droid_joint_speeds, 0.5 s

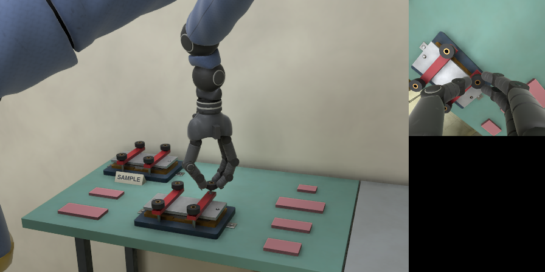R joints 116 15 -129 109 -53 13 -161, 704 -19 887, 0 0 -100, 94 -34 0, 19, tips 0 -23 177, 15 19 179, -15 20 178. Torso joints 666. Base. Camera -56 -875 1376, 62 72 -31, 75 -66 -2

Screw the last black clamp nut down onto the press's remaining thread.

[-0.01, -0.01, 0.00, 0.01, 0.00, -0.02, -0.02, 0.97, 0.000, 0.000, 0.000, 0.000, 0.000, 0.000, 0.000, 0.000, 0.000, 0.000, 0.000, 0.000, 0.000]
